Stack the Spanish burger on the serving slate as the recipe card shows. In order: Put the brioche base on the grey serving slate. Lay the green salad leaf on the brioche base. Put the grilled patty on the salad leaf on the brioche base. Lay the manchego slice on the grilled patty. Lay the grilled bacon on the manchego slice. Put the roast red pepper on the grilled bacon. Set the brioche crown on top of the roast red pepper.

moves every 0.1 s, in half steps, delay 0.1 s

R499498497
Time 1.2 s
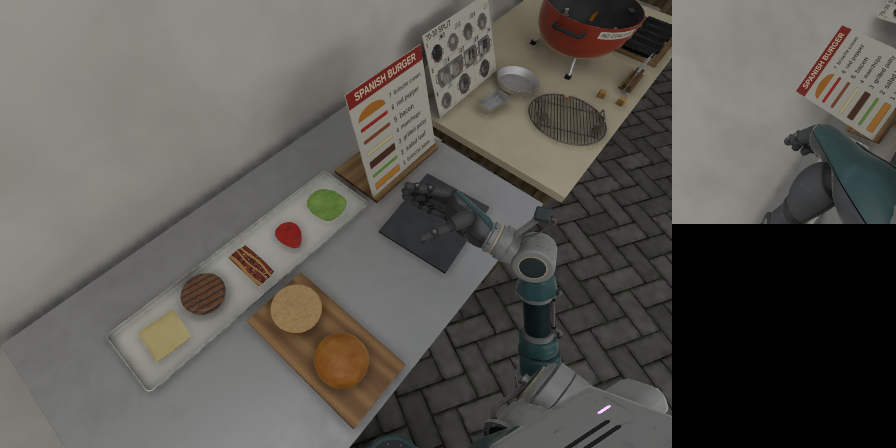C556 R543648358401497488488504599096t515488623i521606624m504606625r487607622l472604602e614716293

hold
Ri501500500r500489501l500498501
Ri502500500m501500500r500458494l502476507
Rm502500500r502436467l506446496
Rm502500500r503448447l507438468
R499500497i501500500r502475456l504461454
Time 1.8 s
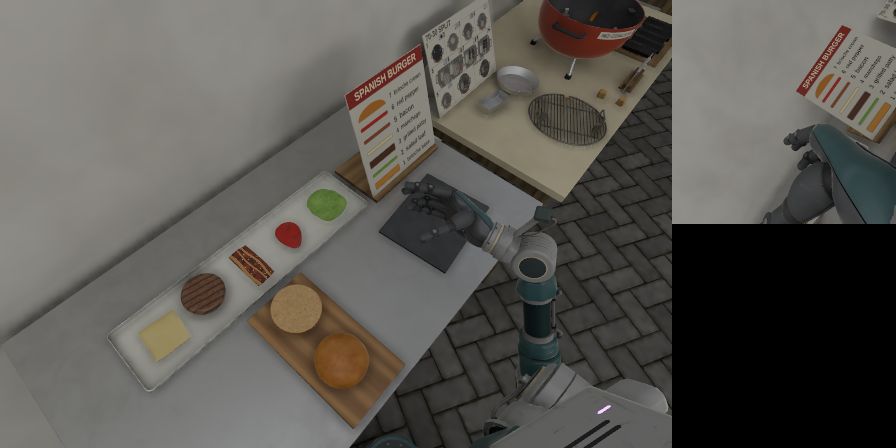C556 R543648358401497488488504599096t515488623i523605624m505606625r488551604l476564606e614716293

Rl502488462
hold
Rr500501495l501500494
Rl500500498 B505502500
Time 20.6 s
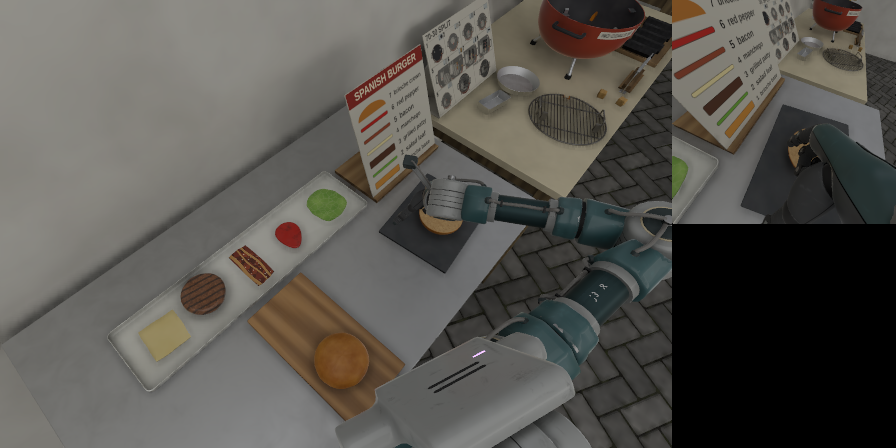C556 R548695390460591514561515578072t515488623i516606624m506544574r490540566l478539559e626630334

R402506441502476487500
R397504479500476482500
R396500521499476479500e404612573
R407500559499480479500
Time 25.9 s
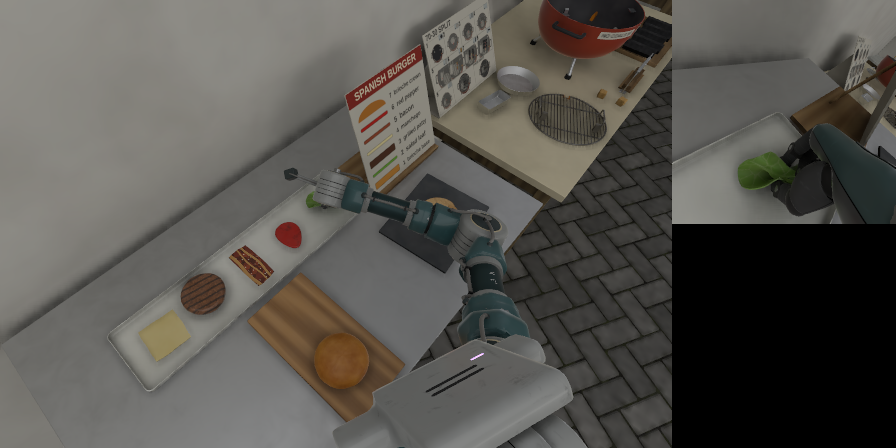C556 R502716414486599504531501595000t516536623i520549623m506544568r490540560l479540554e579671358

Rm500500497r500501497l500501498
Rt503516495i502488495m500500497l500501498
Rt503514496i502490496m500500497r500501498l500501498
Rt502512497i501492497m500501498
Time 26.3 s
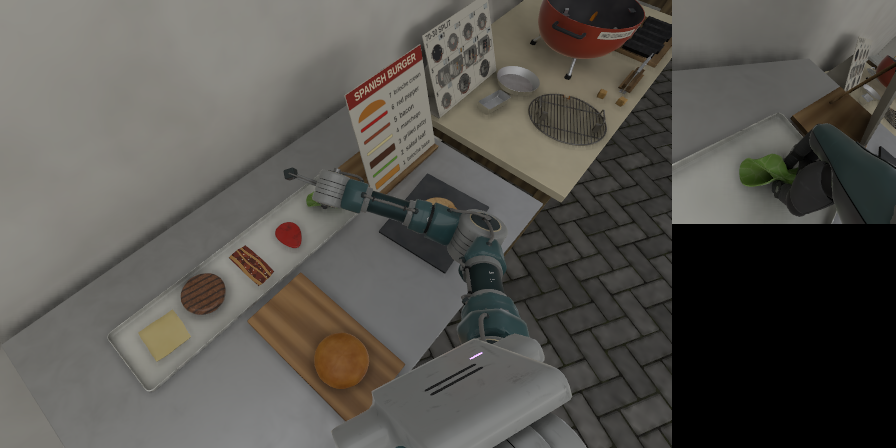C556 R501716415486599504531501595000t514535623i517549624m506544564r490541557l478541552e578671358

Rt502510498i501494498r499501499
Rt502506498i501497499
R506504496t501505499i500498500m500500501r499501500
R506494496t501503499i500499500m500499502r500500501l500499501
R508476497i499500500m500499503r500500503l501499503
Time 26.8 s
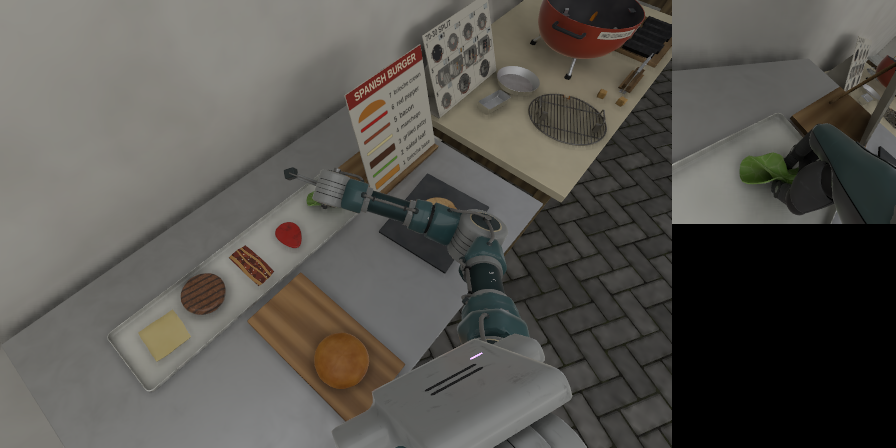C556 R502716415486599503531501595000t515535624i517550624m506545563r490542557l478542551e579671358

R509460495t501502500m500499504r500499503
R514446494i500501500m500500504r500499504l501499503
R520444492t501501500m500500504l500499503
R525450494m500500503r500500503
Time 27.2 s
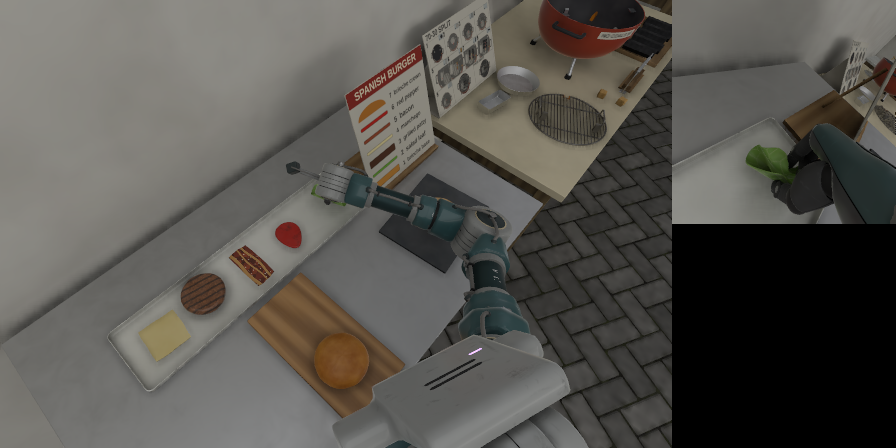C556 R504708414486599504532501595000t515535624i517552625m506544568r490541561l479540555e582668359

R523462494m500500503r500500502l500500502
R515478496r500500502
Rl501500501
R501498498t501500500m500500501
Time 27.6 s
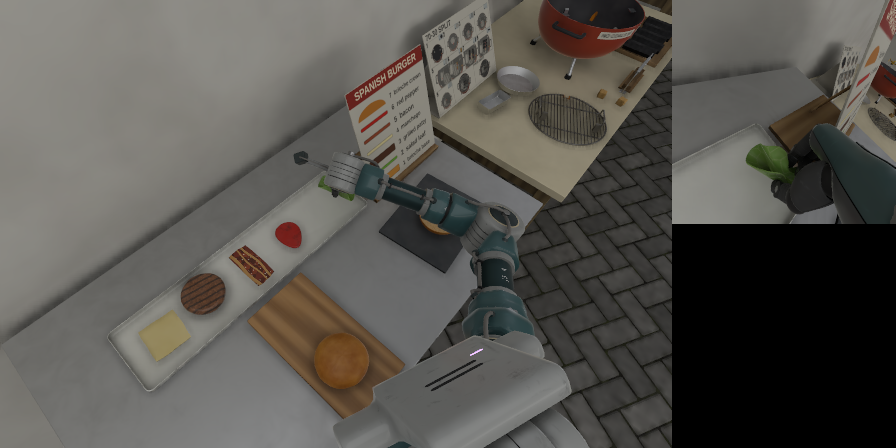C556 R508702414486599504531501595000t515535624i517553625m506544571r490541563l478540557e585666359

Rr500500501l500500501
Rm500500501
hold
R508486493502502501500
R519466489503506504500
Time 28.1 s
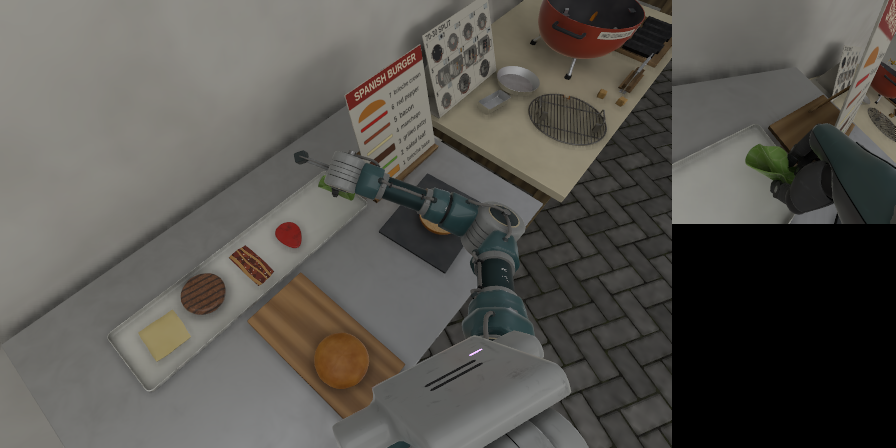C556 R508702414486599504532501595000t515535624i517552625m506544572r490541564l478540558e585665359

R537456480505512509500e539476493
R552458472506520516500e559472484
R569468463506524519500e580470472
R584476461509526518500e589462463
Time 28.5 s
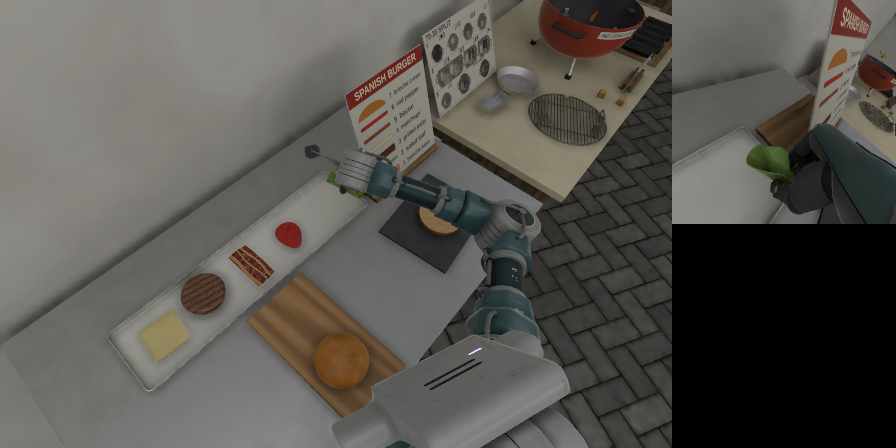C556 R516694410479597509542500591000t515535624i517552625m506544572r490541565l478540558e597660355

R592480463508526515500e595448455
R596482467506524510500e590428453
R599482470502518505500
R602482474500514500500
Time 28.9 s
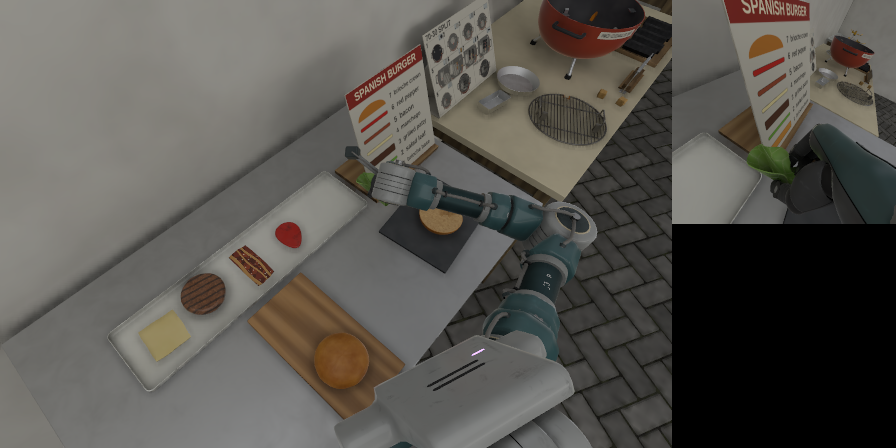C556 R536690403473594519557500582000t515535624i517552625m506544572r490541565l478540558e615646345

R602480479496510494500
R600478482492508489500e553416437
R598486486487504485500
R595498488486500480500
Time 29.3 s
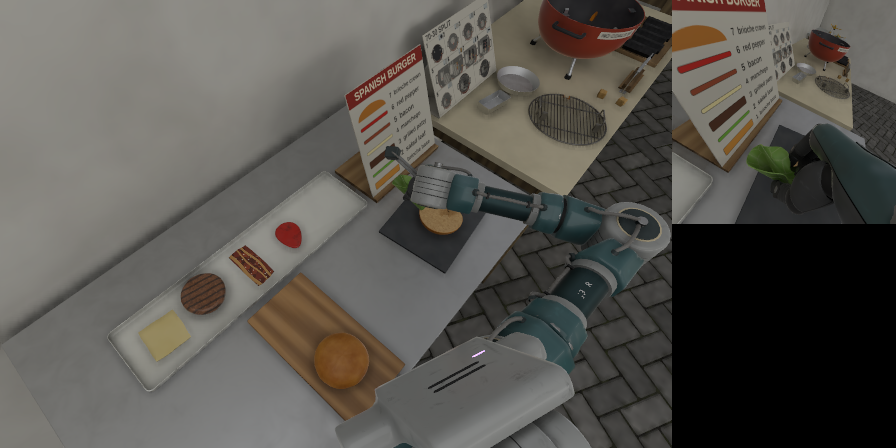C556 R557686399478596518563500578000t515535624i517552625m506544572r490541565l478540558e627630333

R579520489485498481500
R553542492490498488500
R530554499495500493500
R517552506
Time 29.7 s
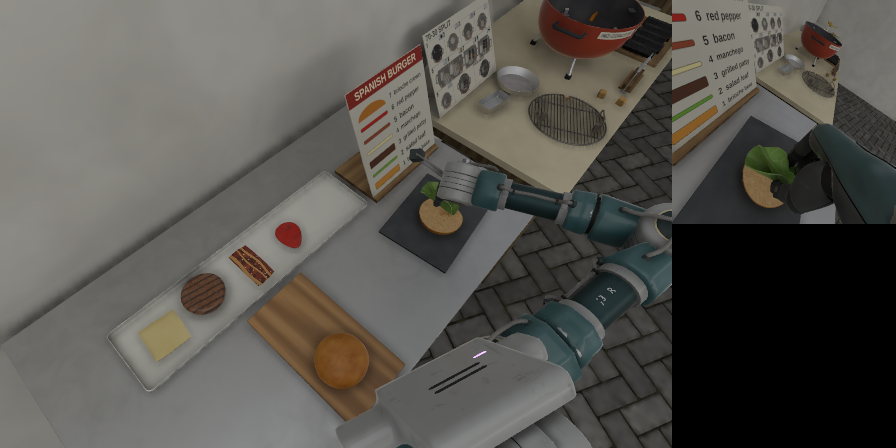C556 R572692397488599509562500579000t515535624i517552625m506544572r490541565l478540558e629624328

R514542513
R515534519
R517526520
R517518520
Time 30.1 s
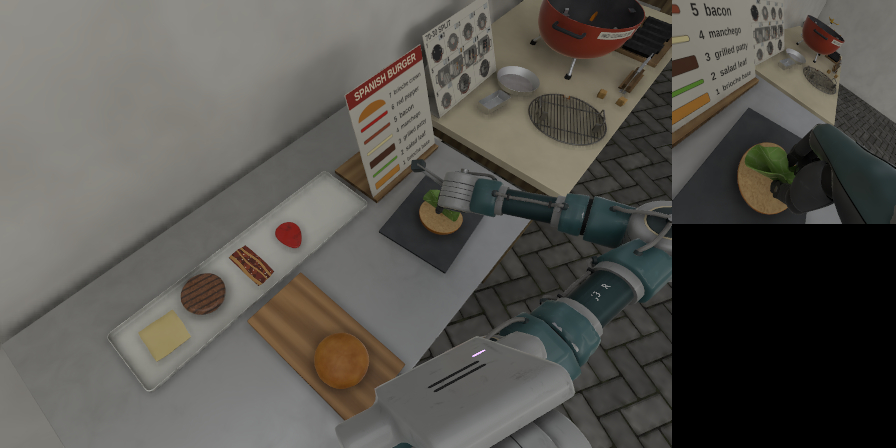C556 R575701401489599508562500578000t515535624i517552625m506544572r490541565l478540558e628625330

R512508512
hold
hold
hold
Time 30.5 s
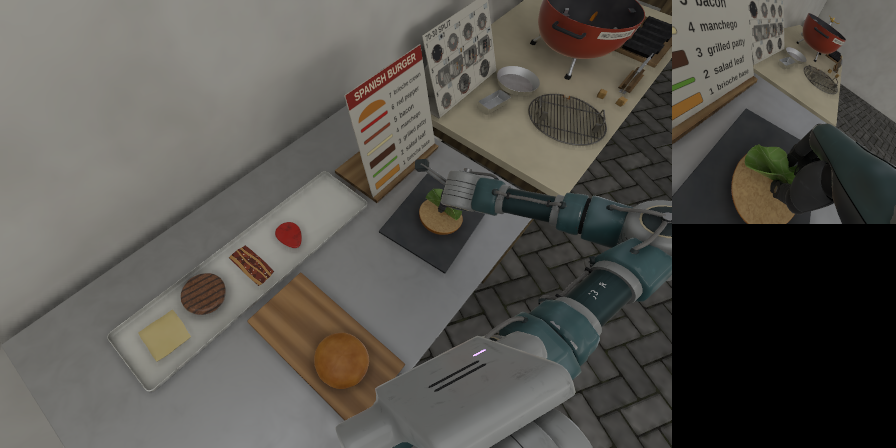C556 R577702403489599508562500578000t515535624i517552625m506544572r490541565l478540558e628626330

Rt499500500i500501500m500500501
R498496499t500492501i499510502r500500501l501500501
Rt499478501i498526502m500500501
Rt500472500i498534500m500500501
Rt500477499
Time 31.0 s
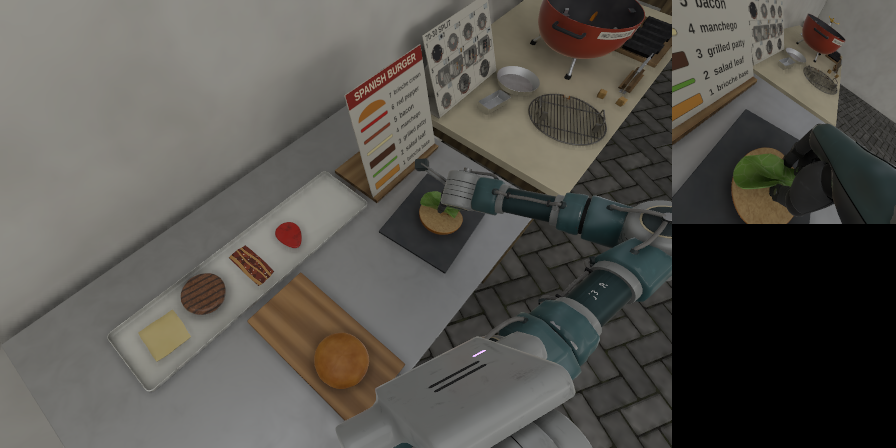C556 R577702403489599508562500578019t515522625i515569627m506544573r490541565l479540559e628626330

R499498497i500514498r500499501
hold
hold
R499496497i500501500
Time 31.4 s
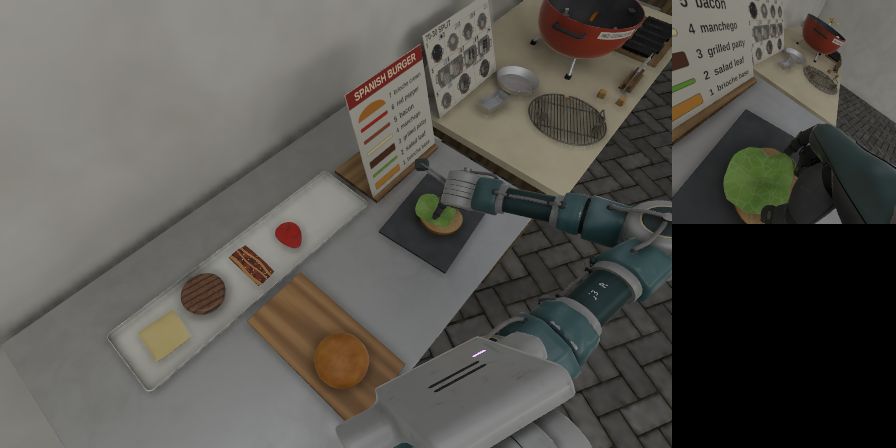C556 R577702403489599508562500578047t515505624i515589625m506544574r490540566l479540559e628626330

hold
hold
hold
hold
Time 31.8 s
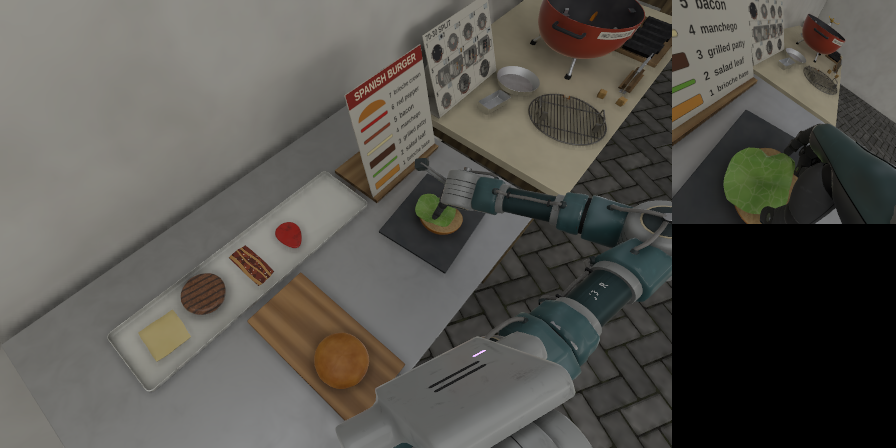C556 R577702403489599508562500578048t515504624i515589625m506544574r490540566l479540559e628626330

R499496497
R500488496
R502478496502500501500
R505464494505500504500
R507456490507500508500
